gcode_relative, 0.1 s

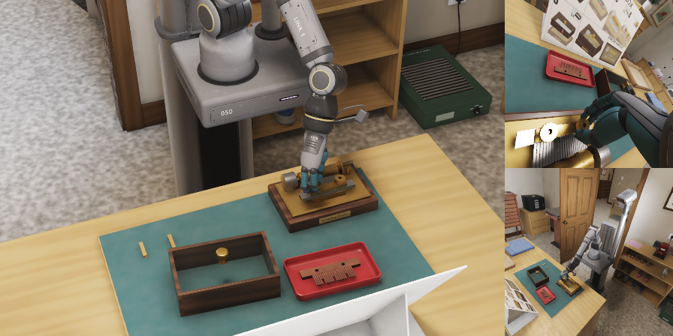R 519 39 94, -10 11 -99, 68 -72 -14, 17, tips 13 25 104, 20 54 106, 6 55 105. Base. Camera 1693 -472 1221, -73 23 -65, 33 94 -3

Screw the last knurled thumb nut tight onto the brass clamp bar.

G91 G1 X0.0 Y0.0 Z0.0 A-0.2 B0.0 C-11.7 S1.3
